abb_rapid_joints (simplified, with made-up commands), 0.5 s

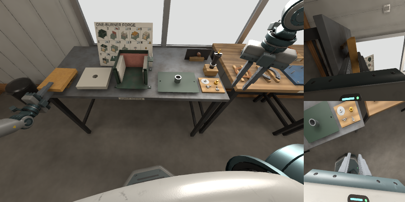R joints 139 82 -124 128 -77 97 87, 405 -445 988, 0 0 -100, -67 -74 0, 29. L joints 62 64 -105 76 -92 -39 88, 766 506 800, 97 -25 -5, 4 -1 100, 25. Torso joints 631. Base. Camera 129 -12 1348, 59 -12 -80, -19 -98 0
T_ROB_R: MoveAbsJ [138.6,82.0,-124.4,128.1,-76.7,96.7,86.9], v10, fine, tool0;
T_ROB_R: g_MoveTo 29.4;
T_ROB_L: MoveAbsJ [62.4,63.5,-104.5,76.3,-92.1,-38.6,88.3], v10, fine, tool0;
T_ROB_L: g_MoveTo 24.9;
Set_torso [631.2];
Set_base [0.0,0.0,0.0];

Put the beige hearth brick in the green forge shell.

T_ROB_R: MoveAbsJ [138.6,82.1,-124.4,128.2,-76.8,96.8,86.8], v10, fine, tool0;
T_ROB_L: MoveAbsJ [58.6,67.3,-103.2,98.9,-72.3,-47.4,59.1], v200, fine, tool0;
T_ROB_L: g_MoveTo 0.0;
